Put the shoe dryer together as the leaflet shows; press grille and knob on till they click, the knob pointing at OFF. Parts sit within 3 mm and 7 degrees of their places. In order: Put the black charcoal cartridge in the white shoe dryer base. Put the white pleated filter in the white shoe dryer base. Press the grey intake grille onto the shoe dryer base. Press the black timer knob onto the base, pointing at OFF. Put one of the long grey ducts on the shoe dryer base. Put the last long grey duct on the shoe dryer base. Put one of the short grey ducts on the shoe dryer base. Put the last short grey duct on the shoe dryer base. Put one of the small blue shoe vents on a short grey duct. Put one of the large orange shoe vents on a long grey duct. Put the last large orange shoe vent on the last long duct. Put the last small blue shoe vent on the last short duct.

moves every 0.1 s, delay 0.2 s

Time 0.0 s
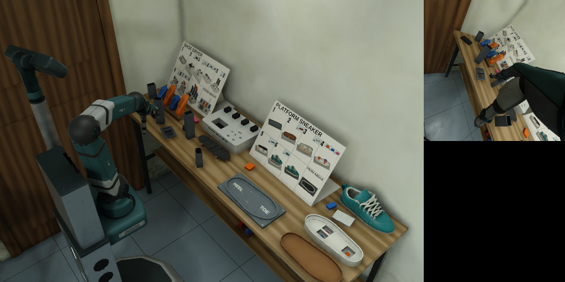C541 R423781611499600500530500595096t515488623i521606624m504606625e394700502

hold
R491500503499499502500
R475500508498497504500
R458499513497495506500
R444498517496493507500
R436498519495492507500
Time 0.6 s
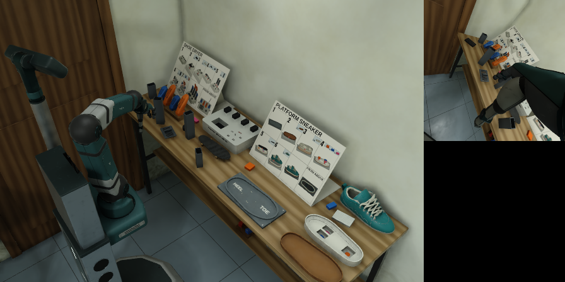C541 R415781613495600498526504596096t515488623i521606624m504606625e396700504

R434502520495492507500
R444508516496493505500
R460515510497495503500
R477514505499498502500
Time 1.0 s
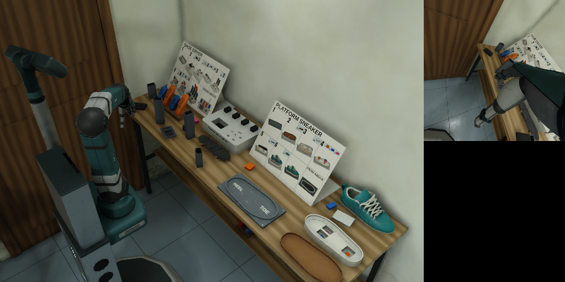C541 R391782620487599490515512598096t515488623i521606624m504606625e399699513

R489508502
hold
hold
hold
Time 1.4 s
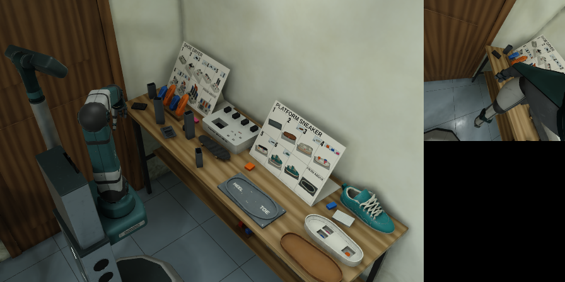C541 R385785622486598488513514598096t515488623i521606624m504606625e399699517

hold
B501500499
B509500491
B522500476
B537499460
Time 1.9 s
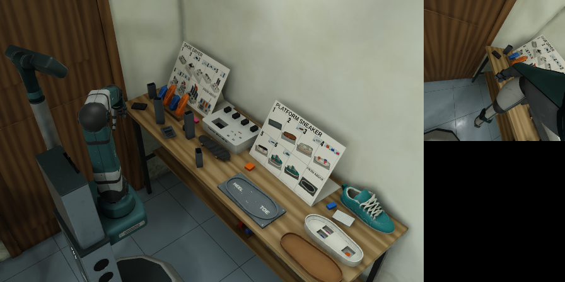C541 R386785622486598489514513598096t515488623i521606624m504606625e400699517

R503501501 B549498447
B558497438
B562496434
R501500500 B563496434
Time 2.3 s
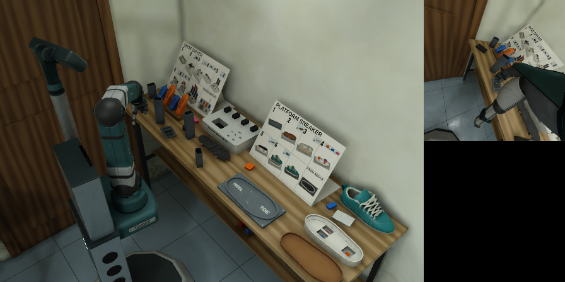C541 R418786632484598491527513595096t515488623i521606624m504606625e417699526

B559497439
B551497448
B539498458
B525499474
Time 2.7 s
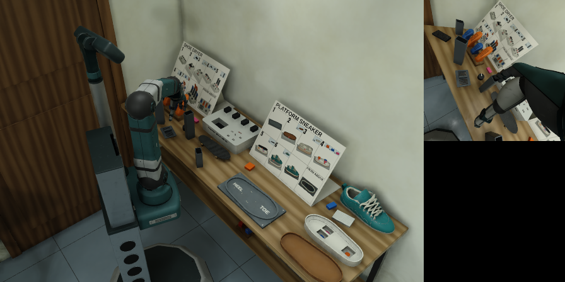C541 R461786637482598494544514589096t515488623i521606624m504606625e440699533

R498499499
R497499500
hold
hold
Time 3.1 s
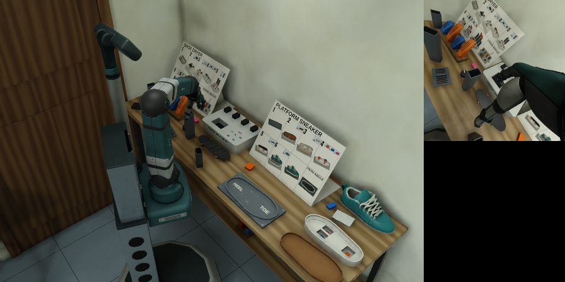C541 R471785637482598494548514587096t515488623i521606624m504606625e446699535

R501500500500500500500
Rm500498500
Ri498500500m500481499
Ri496500500m500456485
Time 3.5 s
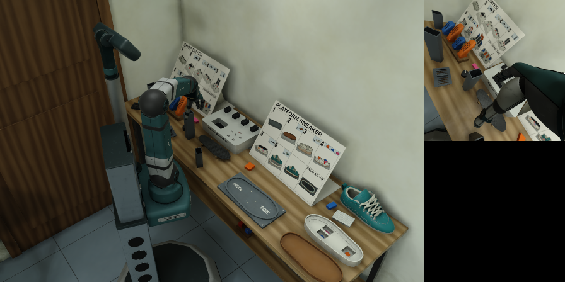C541 R471785638482598494548514587096t515488623i521606624m504606625e446699534

Ri495500500m501446462
Rm502461457
Ri498500500m502484470
Rm501496488
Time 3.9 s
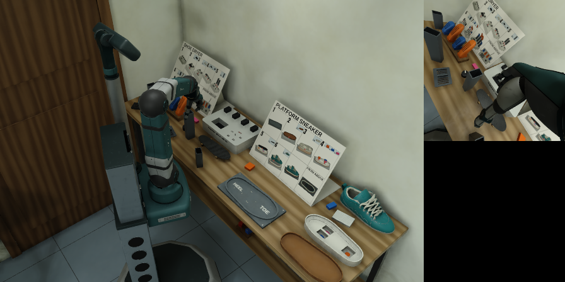C541 R471785637482598494548514587073t515488623i516604624m505548590e446699534

Rm500499494
Rt500501500i500499500m500500496
R494502507501499500500t500512501i500489501m500500497
R484504518502496501500t500513501i500487501
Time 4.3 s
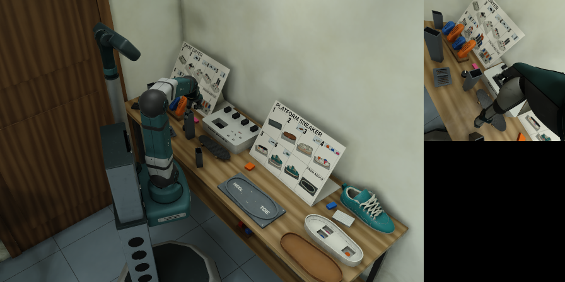C541 R471785637482598494548514587071t515488623i515605624m506544576e446699534

R473506530502494501500t500514501i500486501
R464506540503493502500t500506501i500493501m500500499
R458506546504492502500t501523499i501477499m500500497
R454505549505492502500t500507500i500494500m500500499
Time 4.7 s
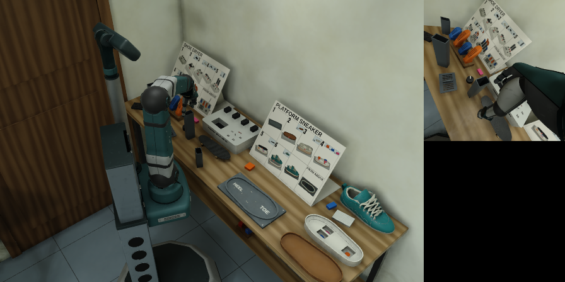C541 R461787648481598496541512590048t515503625i516589626m506544574e447699543

R453504549504493502500t501525496i501477496m500500498
R453503549504494503500t499492500i499509500m500500502
R454504549504494503500
R454505548504495503500i499515501
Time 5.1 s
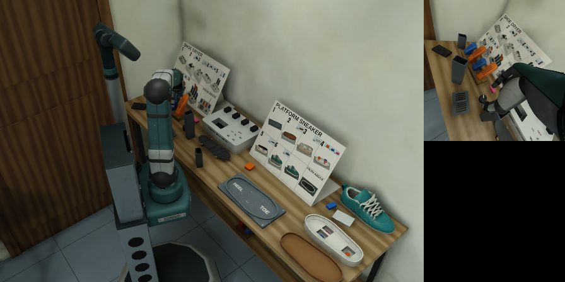C541 R443789669479598498531508595020t516522624i516571625m506544573e447702559

R454507548504495503500t500495500
R454508548504496503500
R455510548504496503500
R455512548504497503500
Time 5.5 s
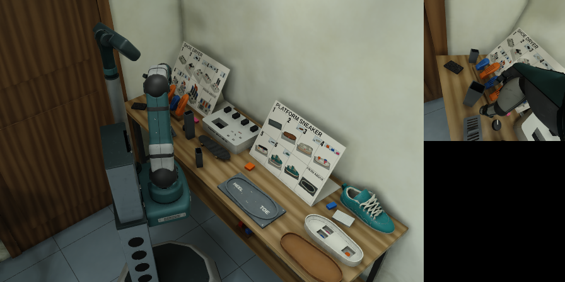C541 R425792688475597501524505597041t515508625i515586626m506544575e442709577

R456516547503497503500
R457519546503497503500
R459525545503498503500
R462531542503498503500
